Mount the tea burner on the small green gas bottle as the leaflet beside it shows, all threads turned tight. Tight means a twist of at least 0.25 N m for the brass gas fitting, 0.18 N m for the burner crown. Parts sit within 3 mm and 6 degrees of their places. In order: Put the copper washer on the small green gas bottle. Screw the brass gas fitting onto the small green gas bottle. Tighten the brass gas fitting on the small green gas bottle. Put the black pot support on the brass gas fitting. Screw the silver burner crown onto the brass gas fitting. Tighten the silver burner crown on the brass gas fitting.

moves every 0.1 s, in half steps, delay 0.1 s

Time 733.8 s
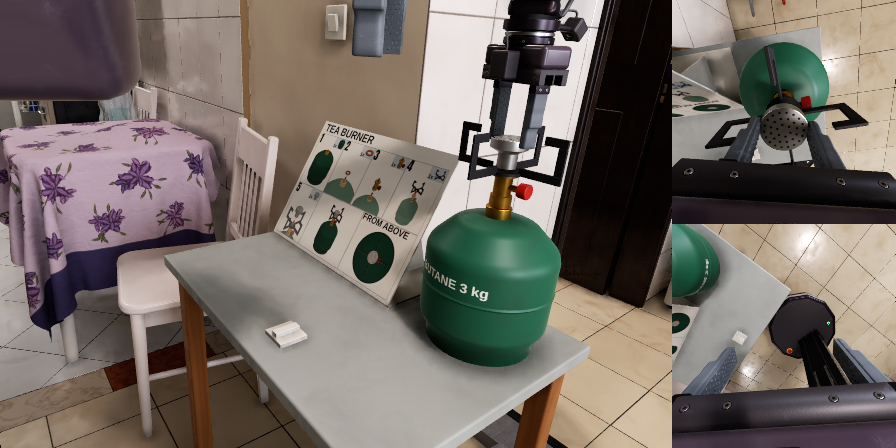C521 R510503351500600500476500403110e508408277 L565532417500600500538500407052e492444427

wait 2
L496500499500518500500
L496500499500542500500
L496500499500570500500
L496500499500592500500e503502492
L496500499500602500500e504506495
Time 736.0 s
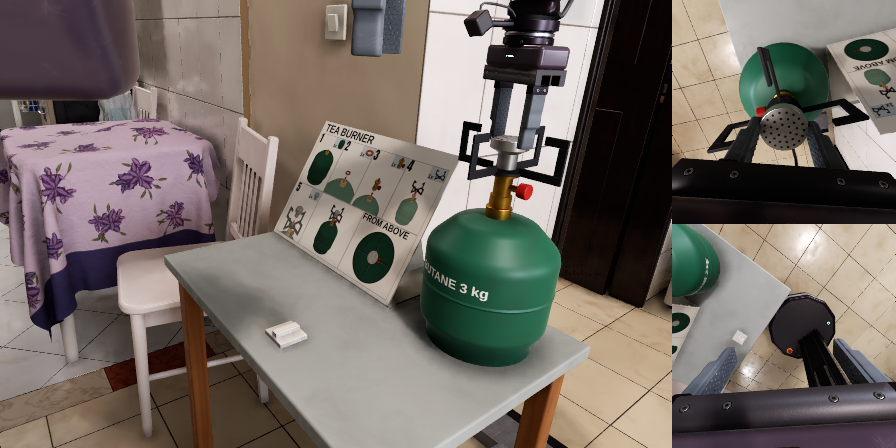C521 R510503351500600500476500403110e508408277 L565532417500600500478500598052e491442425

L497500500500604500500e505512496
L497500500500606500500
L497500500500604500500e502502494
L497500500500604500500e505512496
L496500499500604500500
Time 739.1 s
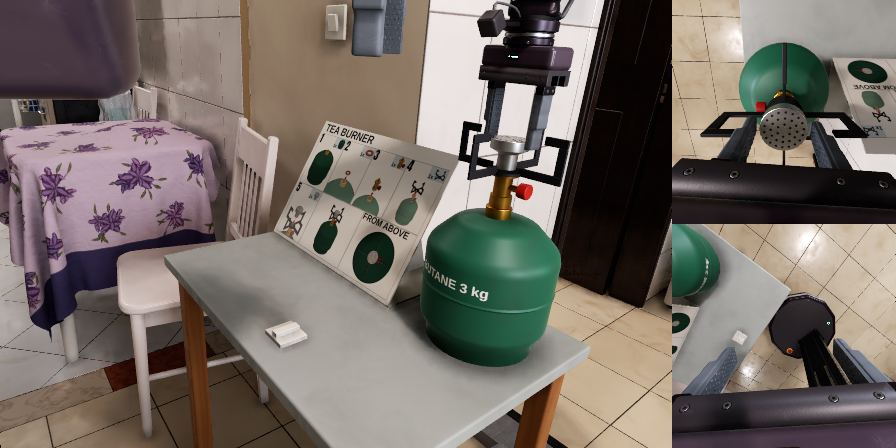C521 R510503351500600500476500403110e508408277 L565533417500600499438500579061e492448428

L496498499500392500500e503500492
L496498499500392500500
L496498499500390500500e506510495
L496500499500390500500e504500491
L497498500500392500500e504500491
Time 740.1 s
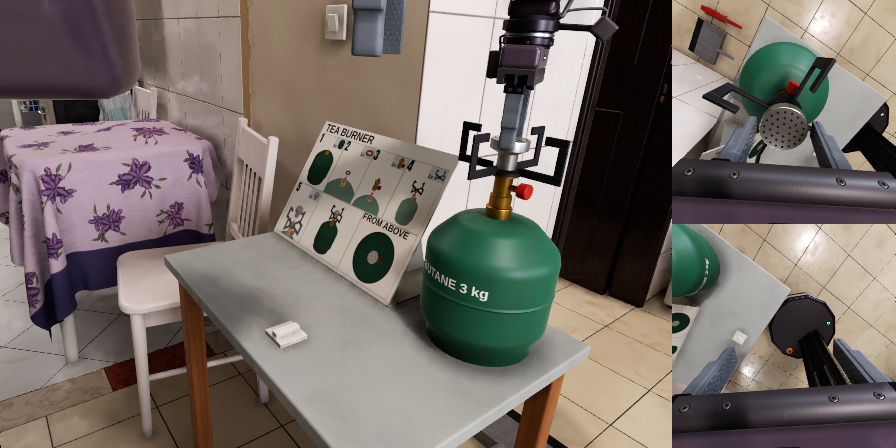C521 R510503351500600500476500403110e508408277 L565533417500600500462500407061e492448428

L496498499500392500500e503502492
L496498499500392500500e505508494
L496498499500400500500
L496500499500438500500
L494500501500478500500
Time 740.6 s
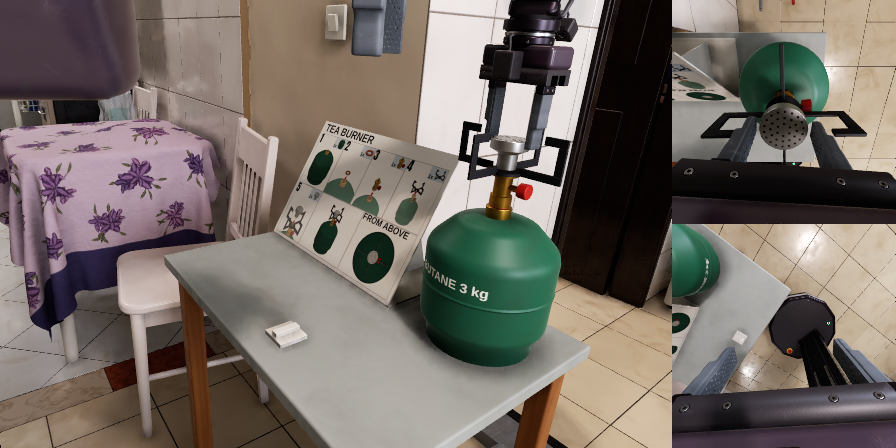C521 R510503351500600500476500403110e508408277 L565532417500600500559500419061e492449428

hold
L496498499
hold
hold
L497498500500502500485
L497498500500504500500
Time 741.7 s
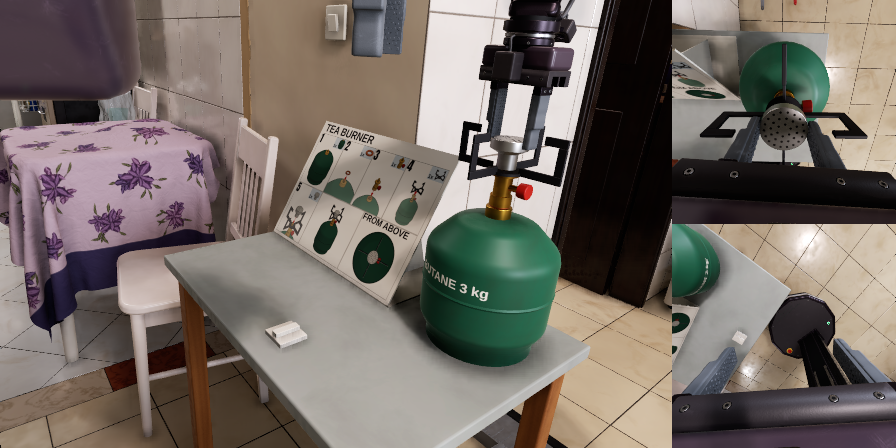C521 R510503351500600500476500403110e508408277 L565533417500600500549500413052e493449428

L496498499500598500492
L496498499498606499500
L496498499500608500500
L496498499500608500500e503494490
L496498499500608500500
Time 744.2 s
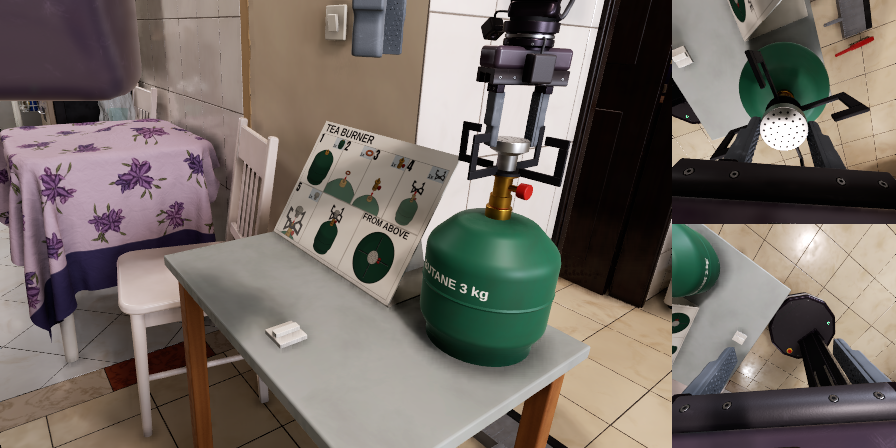C521 R510503351500600500476500403110e508408277 L565533417500600500600500510052e491443425

L496498499500562500500
L496498499500522500500
hold
hold
L496498499500498500510
L496498499500494500509
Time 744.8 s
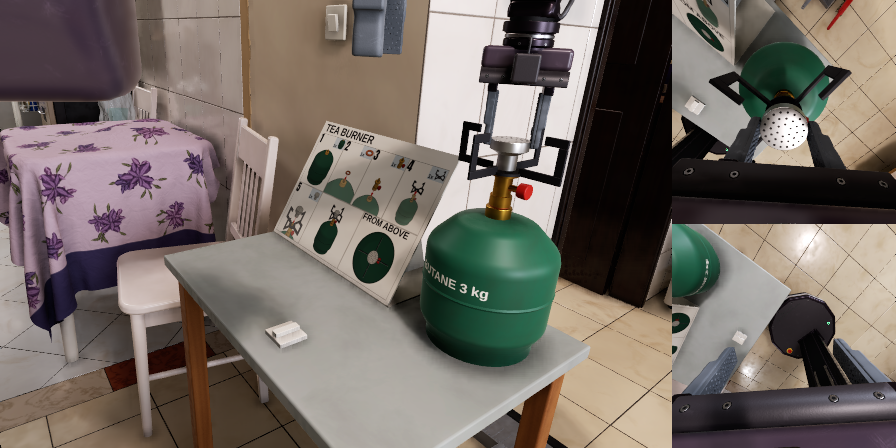C521 R510503351500600500476500403110e508408277 L565533417500600500596500472052e491440424

L496498499500488500500
L496498499500482500500
L496498502500466500500
L497498500500448500500
L497500500500424500500
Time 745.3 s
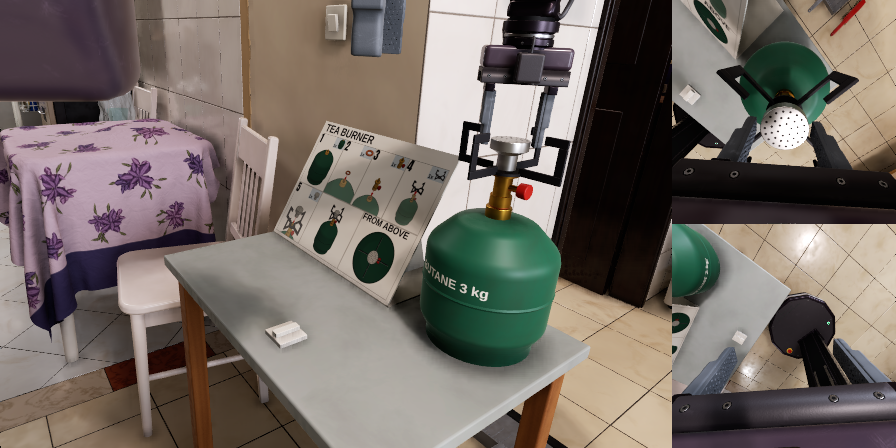C521 R510503351500600500476500403110e508408277 L565533417500600500599500488061e491441425

L497500500500402500500
L497498500500394500500
L496498499500392500500
L496500499501392498500
L494500501501392498500e505508496
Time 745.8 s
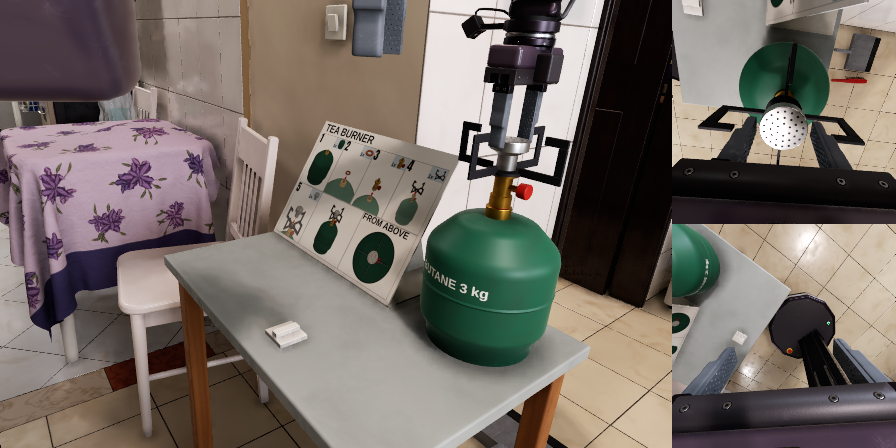C521 R510503351500600500476500403110e508408277 L565533417499600500571501570061e492447427

L494498501500392500500
L497496498500392500500e507508490
L496500499500392500500e504500491
L497498500500392500500e503500492
L497498500500390500500e504508495
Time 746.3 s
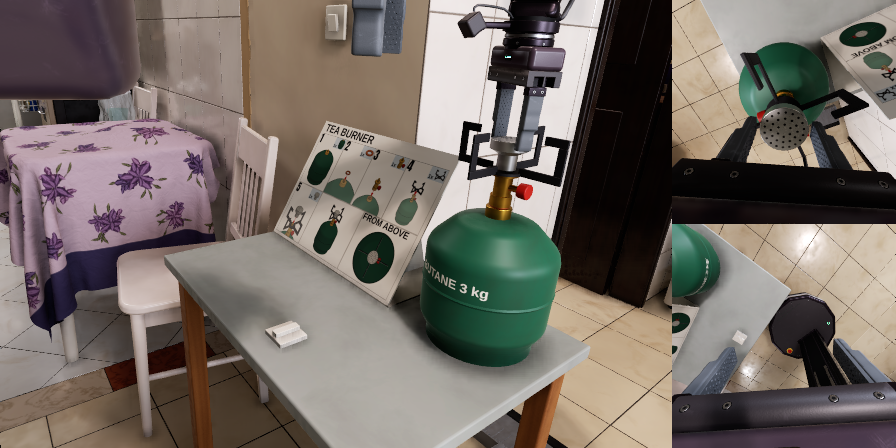C521 R510503351500600500476500403110e508408277 L565533417500600500475500597061e492448427

L497500500500390500500e504508495
L496500499500392500500e502502494
L496498499500392500500e502502494
L496496499500392500500e504506495
L496498499500392500500e505506494
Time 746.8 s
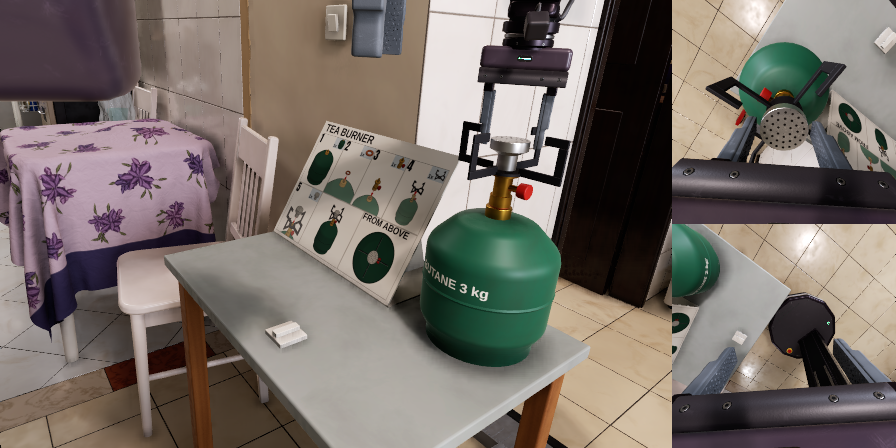C521 R510503351500600500476500403110e508408277 L565533417500600499404500527061e492448428

L496500499500390500500e505504494
L496500499500392500500e506506492
L497498500500392500500e506508492
L496498502500392500500e506506492
L496498499500390500500e504500491
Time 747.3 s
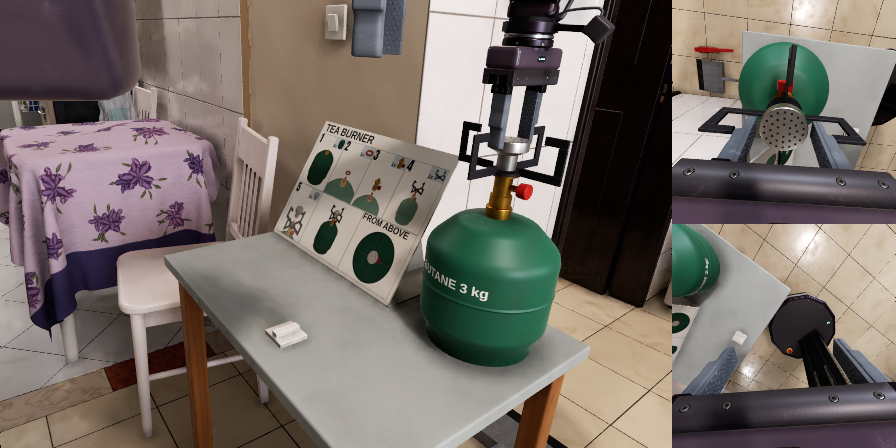C521 R510503351500600500476500403110e508408277 L565533417500600500428500431061e492448428

L496500499500392500500e504502491
L496498499500392500500e506508492
L496498499500392500500e505508494
L497498500500390500500
L496500502500398500500
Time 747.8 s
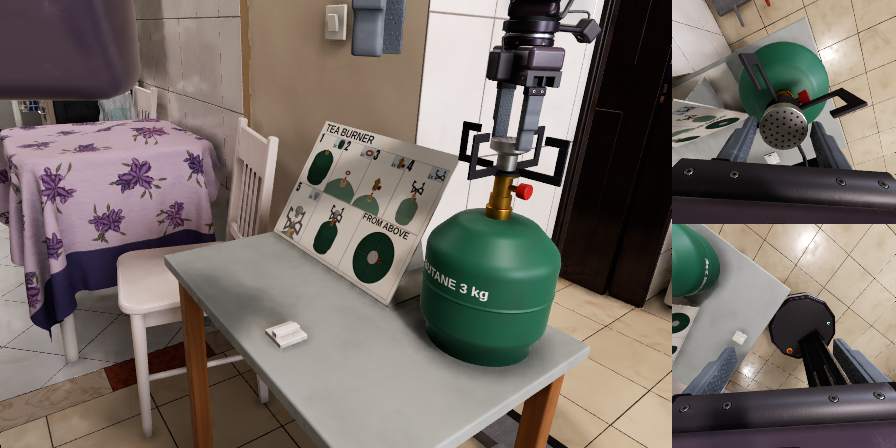C521 R510503351500600500476500403110e508408277 L565533417500600500524500403061e492448428

L494500501500438500500
L496498499500480500500
hold
hold
L496500499
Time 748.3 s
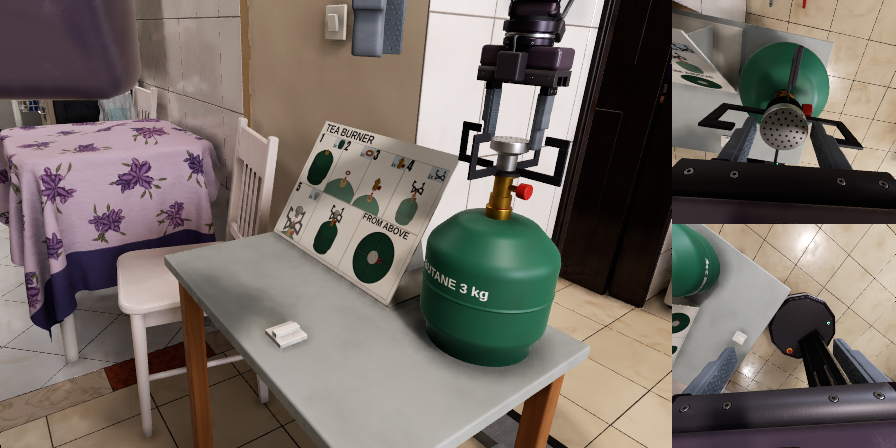C521 R510503351500600500476500403110e508408277 L565533417500600500567500425061e493451428

hold
L496500499
L496500499
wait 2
L496498499500502500485
L496498499500504500500
L496498499500510500500
L496500499500518500500
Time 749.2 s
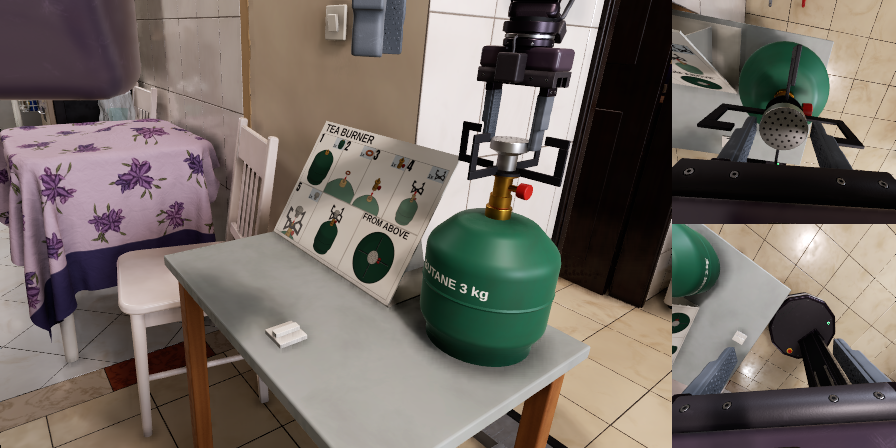C521 R510503351500600500476500403110e508408277 L565533417500600500565500424057e493451428

L496500499500534500500e502494491
L496500499500552500500
L496500499500576500492
L496500499500598500500e498482489
L496500499500606500500
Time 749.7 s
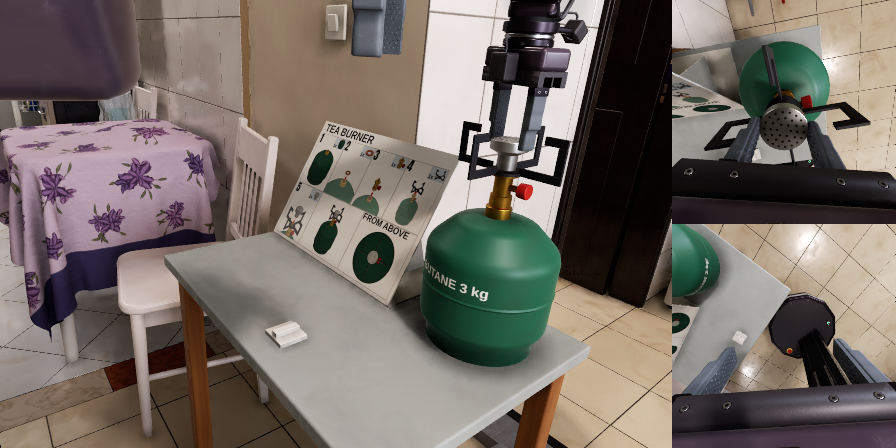C521 R510503351500600500476500403110e508408277 L565533417500600500528500404052e492448428

L496500499500608500500
L496500499500608500500
L496500499500608500500e502494491
L496500499500608500500e505502494
L496500499500608500500e505506494
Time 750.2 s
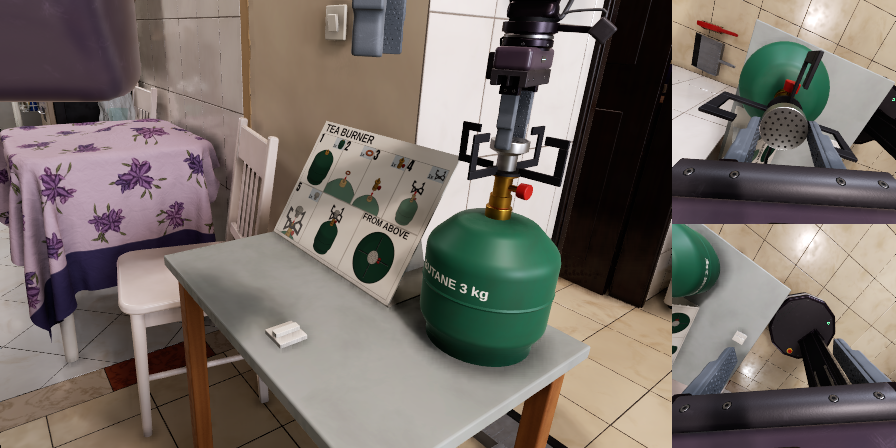C521 R510503351500600500476500403110e508408277 L565533417500600500432500427052e491443426

L496500499500608500500e506512495
L496500499500608500500
L496500499499608502500e504504491
L496500499499610502500e508514493
L496500499500610500500e508510493
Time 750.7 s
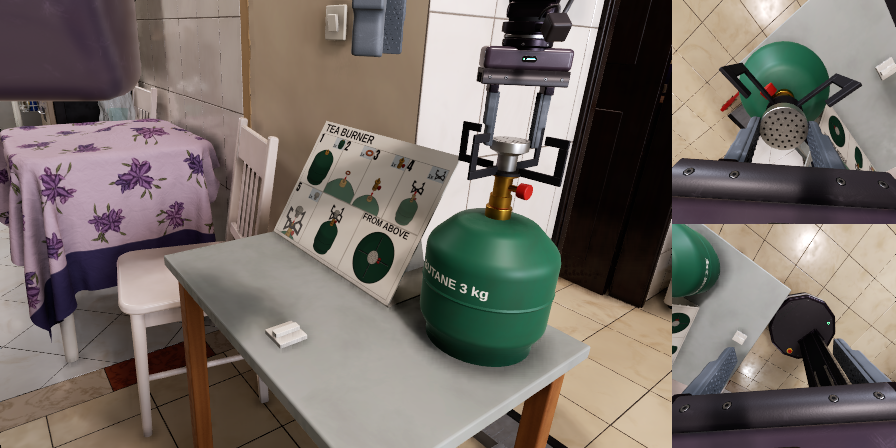C521 R510503351500600500476500403110e508408277 L565533417500600500402500522052e491443426

L496500499500608500500e506506492
L496500499500608500500e506502489
L496500499500608500500e507508490
L496500499500608500500e506508492
L496500499500608500500e506506492
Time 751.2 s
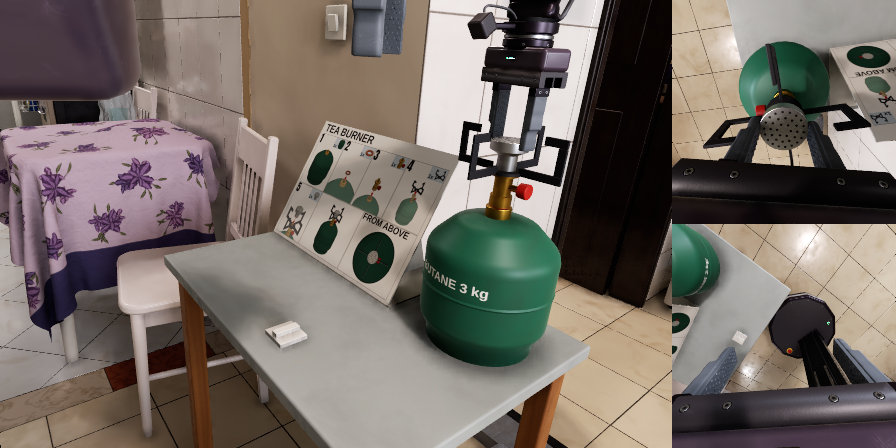C521 R510503351500600500476500403110e508408277 L565533417500600500470500596052e491443426

L496500499500610500500e506506492
L496500499500610500500e506508492
L496500499500608500500e506508492
L496500499500608500500e505508494
L496500499500608500500e503502492
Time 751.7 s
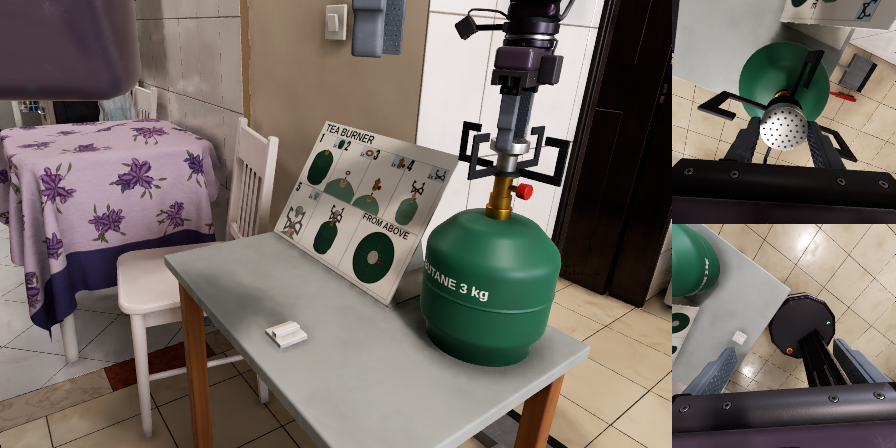C521 R510503351500600500476500403110e508408277 L565533417500600500568500574052e492443426

L496500499500608500500e504502491
L496498499500608500500
L496498499500602500500
L496498499500564500500
hold
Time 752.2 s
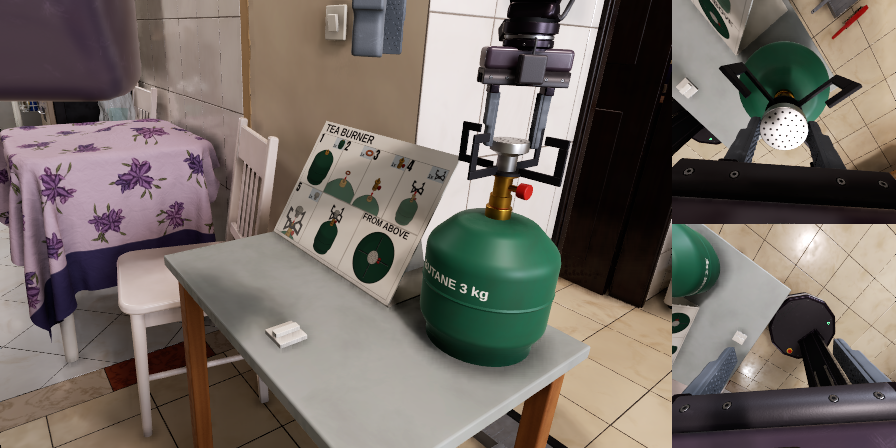C521 R510503351500600500476500403110e508408277 L565533417500600500598500481052e491440424

hold
hold
L496498499500498500510
L496498499500496500509
L496498499500488500500
L496498499500480500500
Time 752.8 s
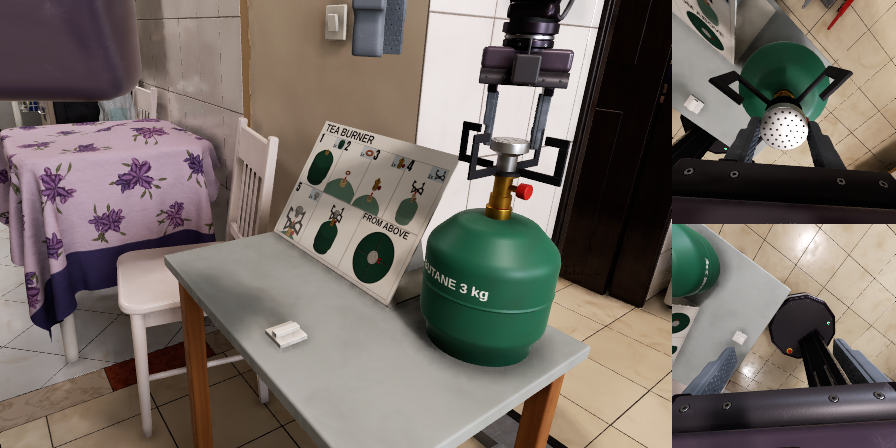C521 R510503351500600500476500403110e508408277 L565533417500600500596500473053e491440424

L497498500500466500500
L497500500500450500500
L497500500500428500500
L496500502500408500500
L497498500500400500500
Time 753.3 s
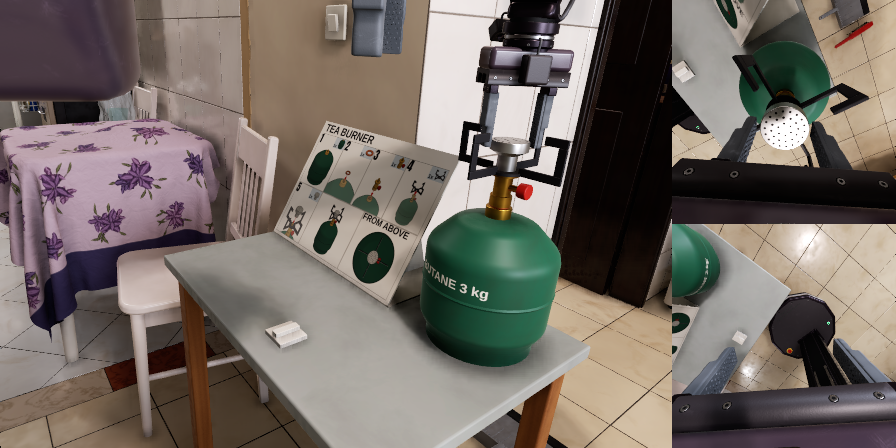C521 R510503351500600500476500403110e508408277 L565533417500600500599500515061e492443425

L497498500500400500500
L496498499502400501500
L496500499502400501500e505518496
L496500499501400498500e504508498
L496498499501398498500e502502497
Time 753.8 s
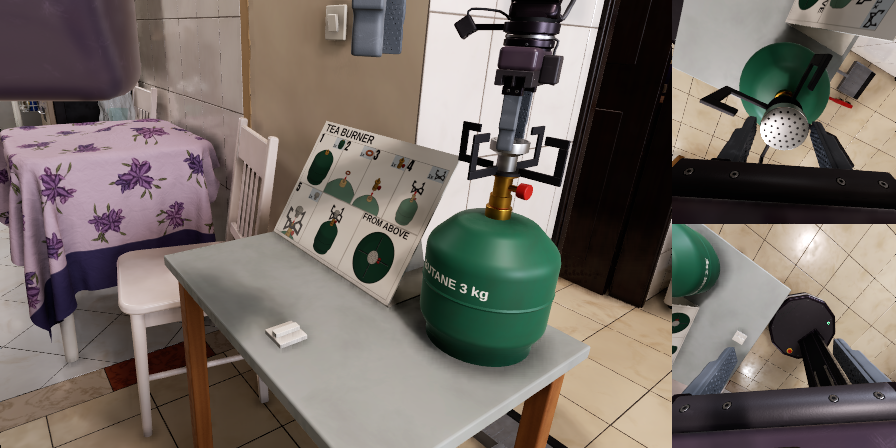C521 R510503351500600500476500403110e508408277 L565533417499600500544501590061e493448427

L496498499500398500500
L497498500500400500500e503506492
L497500500500400500500e500496493
L496498499500398500500
L496498499500398500500e504506495
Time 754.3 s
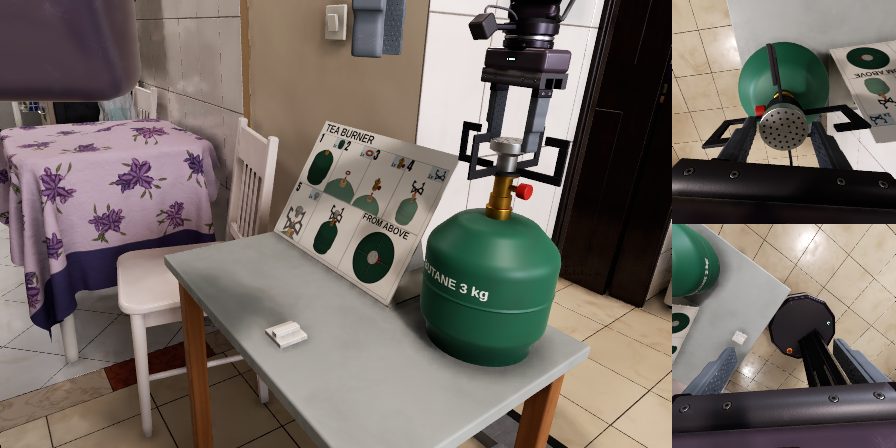C521 R510503351500600500476500403110e508408277 L565533417500600500451500587061e492448427

L494500501500406500500e503498492
L496498499500444500500
L496498499500482500500
hold
hold
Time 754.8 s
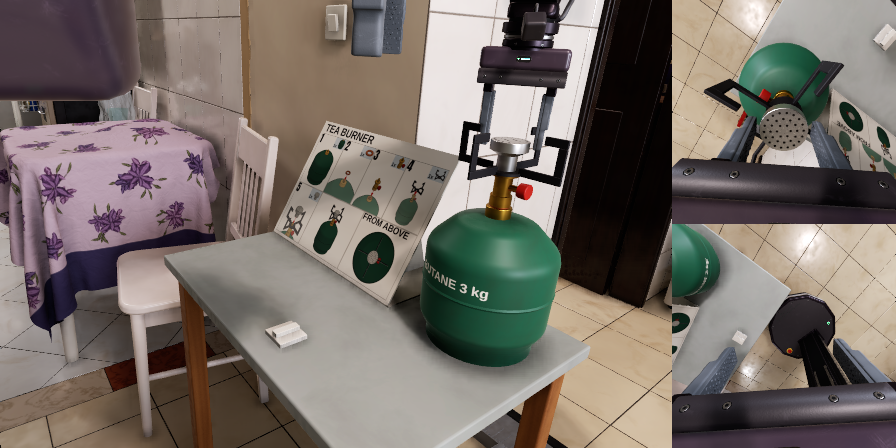C521 R510503351500600500476500403110e508408277 L565533417500600499408500540061e492448428

L497498500501502498484
L497498500501504498500
L496498499500510500500
L496500499500518500500
L497500500500534500500
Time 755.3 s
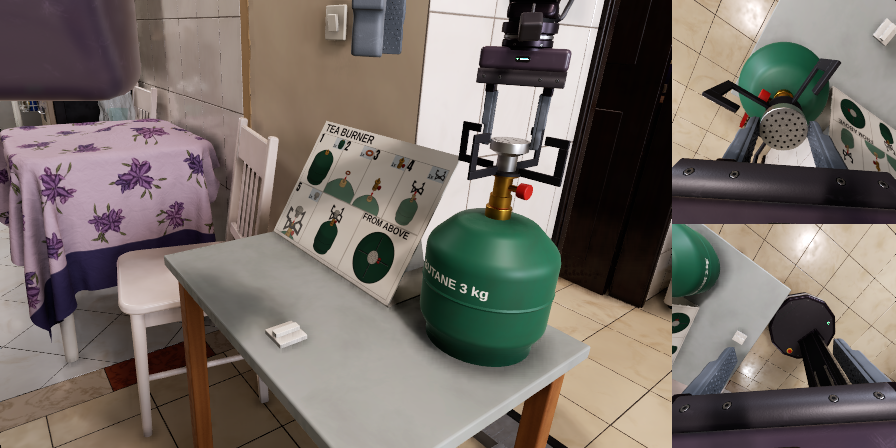C521 R510503351500600500476500403110e508408277 L565533417500600500411500545053e492448428

L496500499500550500500
L496500499500572500500
L497500500500590500500
L496500499500596500490
L496500499500596500500e504496488
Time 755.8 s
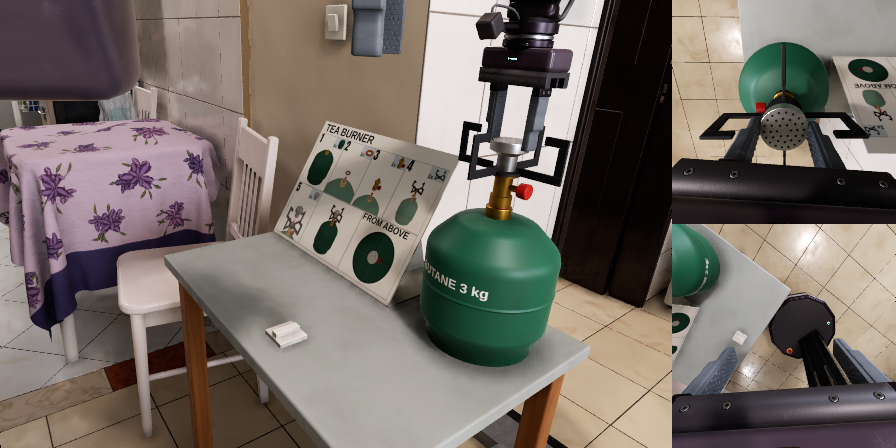C521 R510503351500600500476500403110e508408277 L565533417500600500456500590052e492444426

L496500499500598500500e505506494
L496500499500598500500e505508494
L496500499500598500500e506506492
L496498499500598500500e506506492
L496498499500598500500e506506492
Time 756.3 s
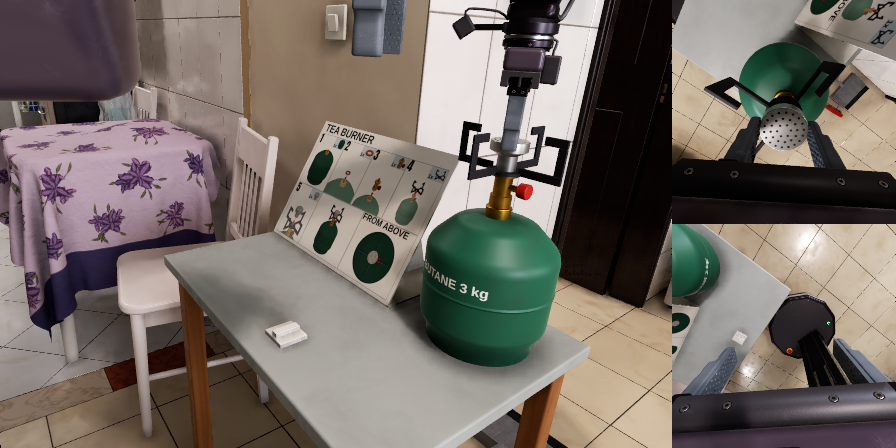C521 R510503351500600500476500403110e508408277 L565533417500600500546500589052e491443426

L496498499500594500500e506506492
L496498499500578500500e506506492
L496498499500560500500
L496498499500546500500e506506492
L496498499500536500500
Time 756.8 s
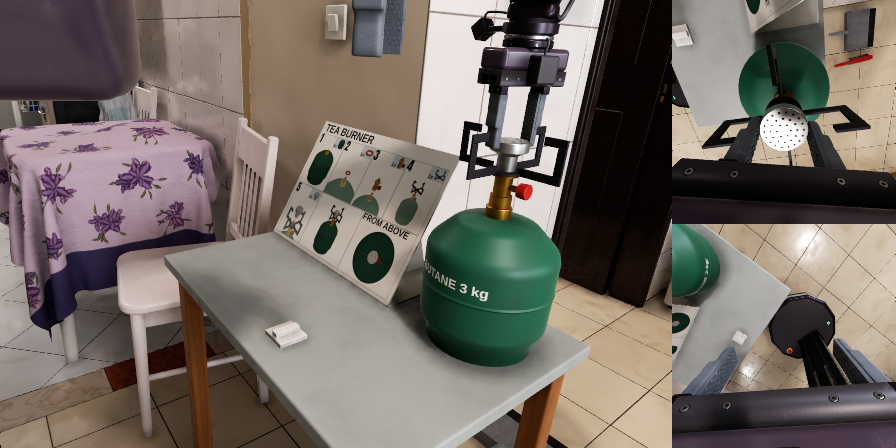C521 R510503351500600500476500403110e508408277 L565533417500600500594500534052e491443426

L496498499500528500500
L496498499500522500500
hold
hold
L496498499500504500510
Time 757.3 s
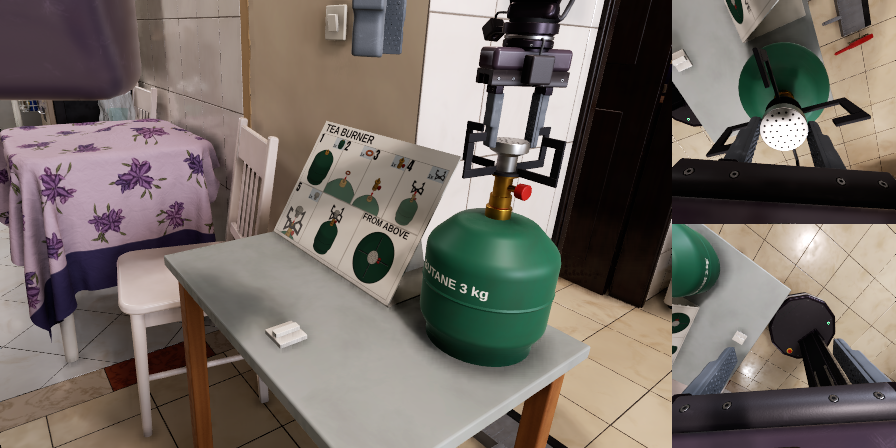C521 R510503351500600500476500403110e508408277 L565533417500600500599500517052e491442426

L496498499500504500509
hold
hold
hold
hold
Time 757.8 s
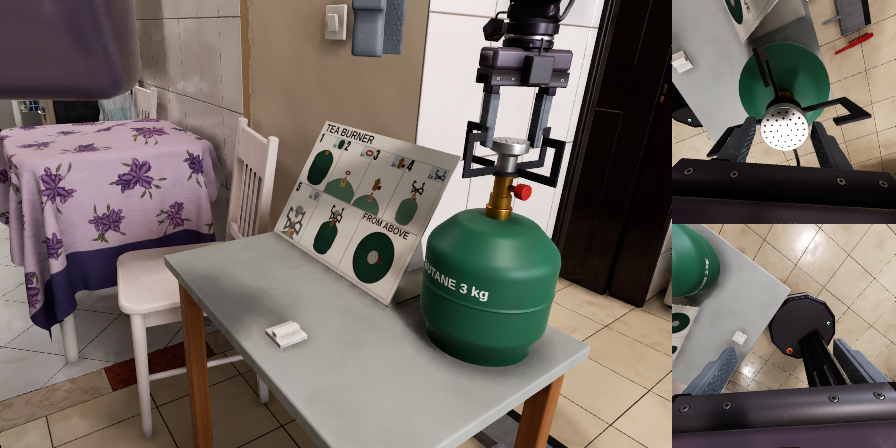C521 R510503351500600500476500403110e508408277 L565533417500600500599500516061e491442425

hold
L497500500
hold
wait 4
L497496500
hold
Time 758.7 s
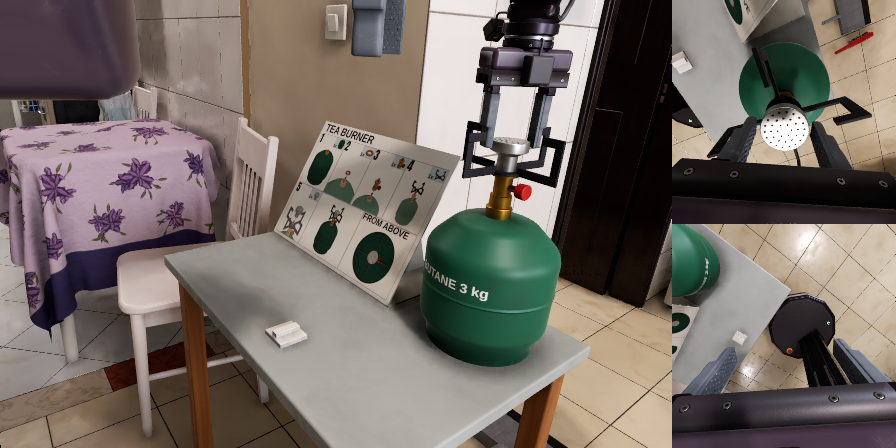C521 R510503351500600500476500403110e508408277 L565533417500600500599500515061e491442425

hold
hold
L496472499
L493442502
L474428511
L452428524e465460536
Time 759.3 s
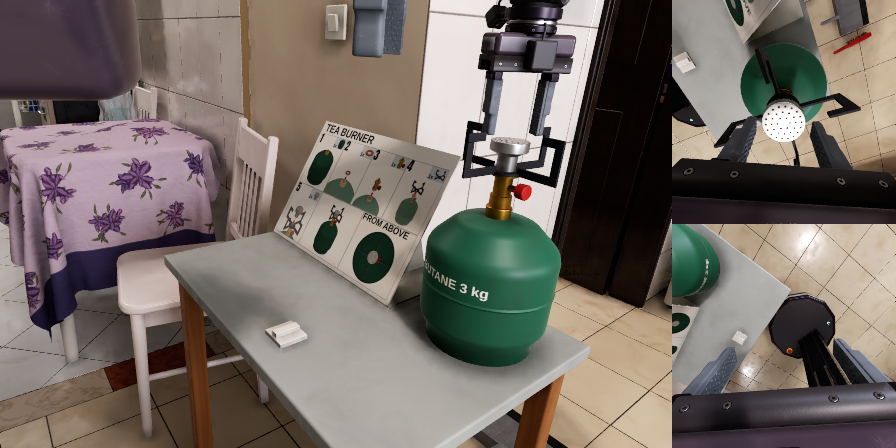C521 R510503351500600500476500403110e508408277 L565527417500600500599500515061e490439425

L435438537
L427452541
L436464535
L454476525
L473488512
